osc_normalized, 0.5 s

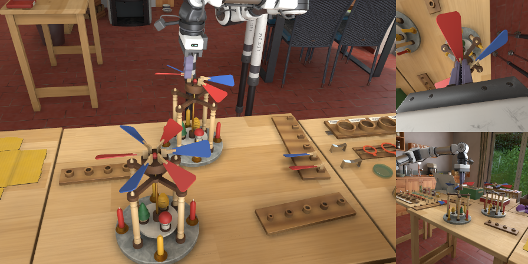R 733 -157 276, 1 -5 -100, -98 -21 0, 3. Base. Camera 1594 -136 703, -80 2 -59, -1 100 5

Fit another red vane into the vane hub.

[0.003, -0.007, -0.069, 0.032, 0.003, 0.000, 1.00, 0.000, 0.000, 0.000]
